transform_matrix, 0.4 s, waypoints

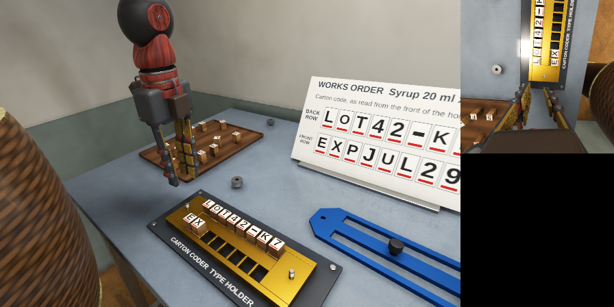R 343 -190 96, -1 -1 -100, -95 31 1, 30. Base. Camera -24 -451 370, 81 33 -49, 32 -94 -9
matrix: -0.307 -0.952 -0.008 0.343 -0.952 0.307 -0.006 -0.190 0.008 0.006 -1.000 0.096; gripper: 0.030
base: 0.000 0.000 0.000

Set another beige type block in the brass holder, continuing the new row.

matrix: -0.154 -0.988 -0.004 0.464 -0.988 0.154 0.002 -0.079 -0.001 0.004 -1.000 0.089
